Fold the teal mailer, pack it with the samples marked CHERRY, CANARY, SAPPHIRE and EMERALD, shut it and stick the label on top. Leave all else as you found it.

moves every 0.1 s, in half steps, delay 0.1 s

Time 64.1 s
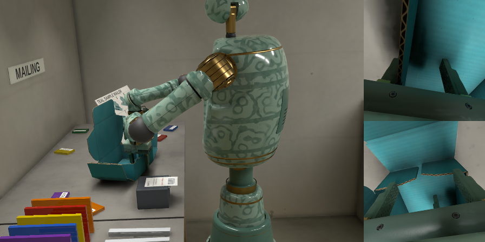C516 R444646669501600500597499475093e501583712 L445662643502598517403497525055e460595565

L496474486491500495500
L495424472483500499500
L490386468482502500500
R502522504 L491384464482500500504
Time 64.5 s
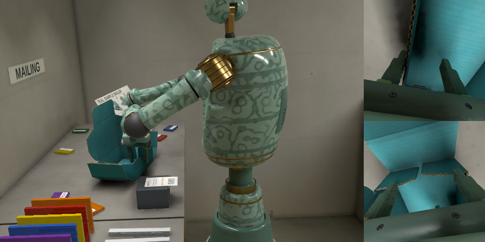C516 R443646669500600500597499475093e501583712 L445651640501600510403499525055e456591564

L486402452487484503500
L481426438495468503510
L477444421502452504500
L472458412507442504500
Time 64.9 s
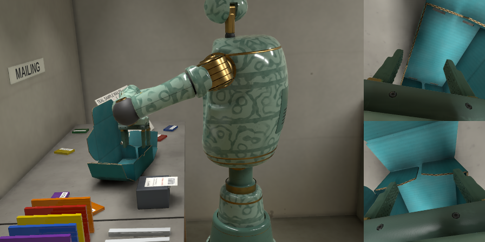C516 R443646669500600500597499475093e501583712 L442630626497600504400497503070e449575552

L466470407510438503500
L460480404512438502500
L457492402513438497500
L455498400512438495500
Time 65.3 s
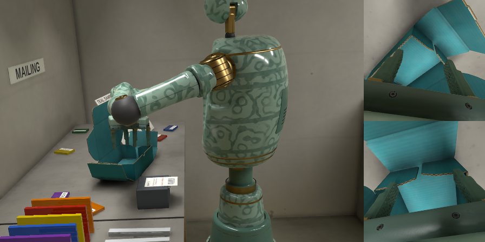C516 R443646669500600500597499475093e501583712 L435625607492599510407497462070e453571534

L452500401511438496500
L451502402513440497500
L451504405514440496500
L454510412512440495500
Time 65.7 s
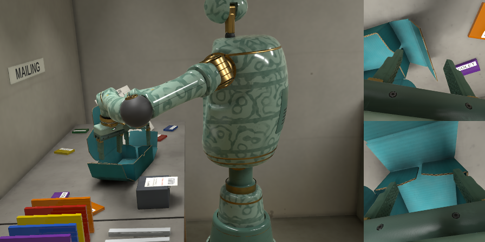C516 R443646669500600500597499475093e501583712 L425625585489598516435505425070e463567515

L458530434512440492500
L466544459513444490500
L480530483509466492500
L493510496
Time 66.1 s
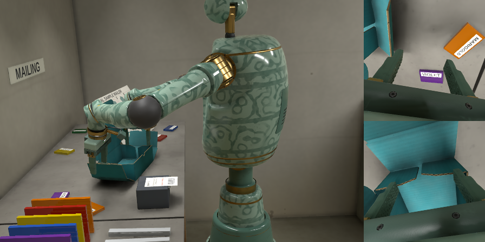C516 R444646669501600500597499475093e501583712 L416632572488597522473518405070e470566507

hold
hold
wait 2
L496502502
L495504503
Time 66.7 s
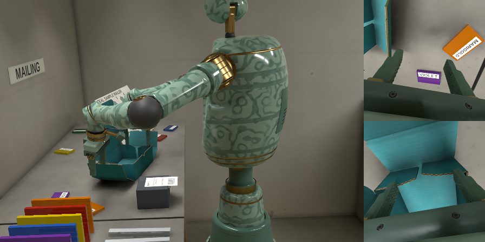C516 R444646669501600500597499475093e501583712 L416632572488597522474518405070e470566507

hold
hold
hold
L499500502
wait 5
R503522503502500501504
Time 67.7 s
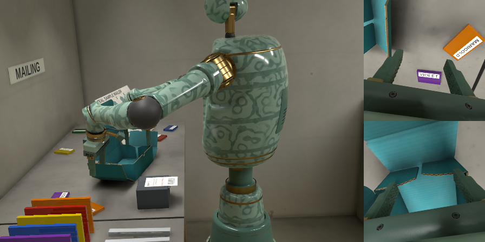C516 R443646669501600500597499475093e501583712 L416632572488597522473518405070e470567508

R504522501
R506524502
hold
hold
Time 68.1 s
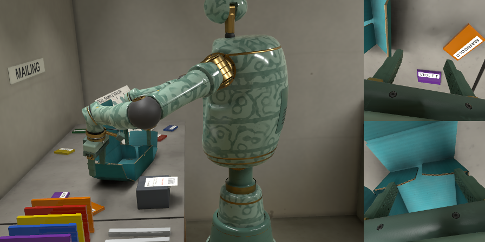C516 R444646669501600500597499475096e501583712 L416632572488597521474518405070e470567508

R503522503
hold
R503522503
hold
L499512502
L500536503
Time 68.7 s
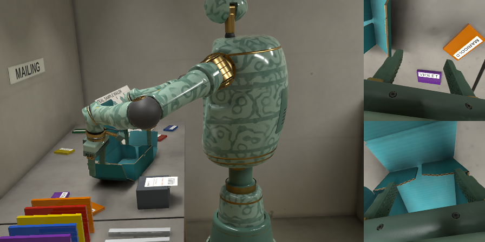C516 R444646669501600500597499475097e501583712 L416632572488597522474518405070e469567508

L503544513503500500500
L505530525506500499500
R503522503500500503500 L509510536507500498500
L510490550507500498500
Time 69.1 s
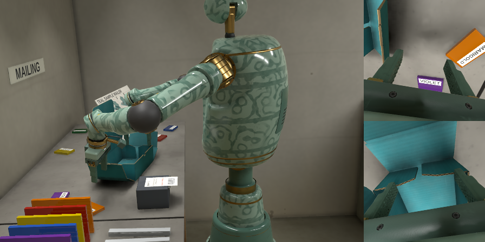C516 R444646669501600500597499475097e501583712 L417639575488596523473520406070e469570509

L514480558507500498500
L514478564508500499500
L515482567511500499500
L515488567511500499500
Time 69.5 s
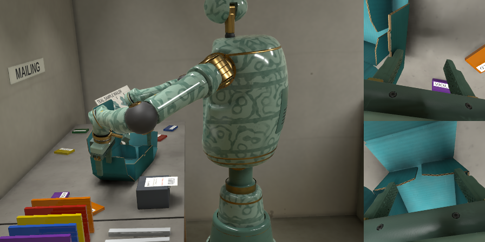C516 R444646669501600499597499475097e501583712 L420636587489595529474525407070e466572513

L513494568514502499500
L509500567517502498500
L506508565517500498500
L505518559517500498500
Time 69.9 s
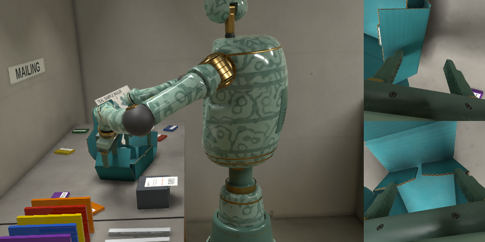C516 R444646669501600499597499475097e501583712 L423634602490591539473536411070e463575518

L506524552514502499500
L506526546510502498500
L505520544507500498491
L507514535
